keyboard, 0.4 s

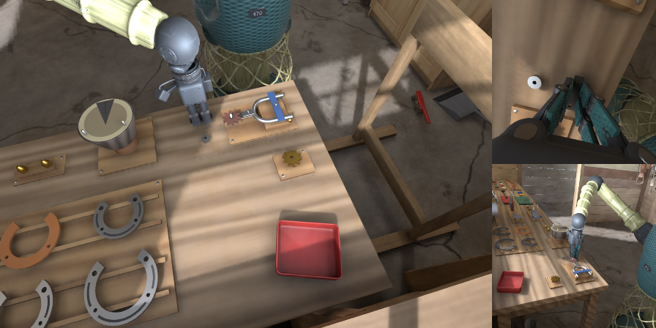R -151 574 458, 0 100 0, -25 0 97, 15. Base. Camera 1452, -4 88 47, 100 4 0

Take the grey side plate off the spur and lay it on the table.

> f10 x15 B 0 0 -0.1
